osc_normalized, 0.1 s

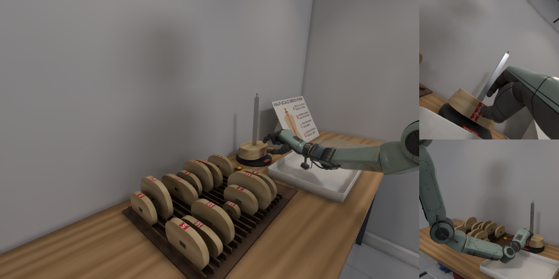R 576 -302 93, 85 -17 -51, 49 -11 86, 15, tips 20 32 149, 20 80 150, 8 53 89, -13 49 79. Camera 285 552 416, 57 -76 -31, -81 -59 -2

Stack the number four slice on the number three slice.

[0.004, 0.062, 0.023, -0.027, 0.005, 0.027, 0.76, 0.001, 0.012, 0.000, 0.000, 0.000, 0.000, 0.000, 0.000, 0.000, 0.000, 0.000, 0.000]
